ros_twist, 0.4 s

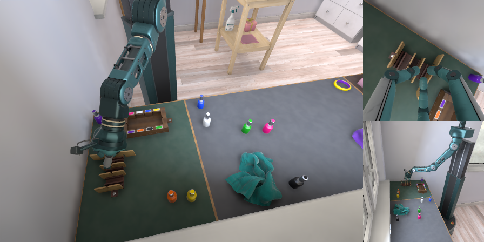R 343 -473 98, -19 -38 -91, -90 44 0, 19, tips 0 -18 152, 15 9 152, -15 9 152. Base. Camera 689 -418 622, -47 36 -80, 61 79 -1

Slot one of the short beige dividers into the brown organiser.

twist: {linear: {x: 0.000, y: -0.001, z: -0.055}, angular: {x: 0.00, y: 0.00, z: -0.03}}
gripper: {position: 0.019}
thumb: {thumb_x: 0.000, thumb_y: 0.000, thumb_z: 0.000}
index: {index_x: 0.000, index_y: 0.000, index_z: 0.000}
middle: {middle_x: 0.000, middle_y: 0.000, middle_z: 0.000}
cmd_vel: {linear: {x: 0.000, y: 0.000}, angular: {z: 0.000}}
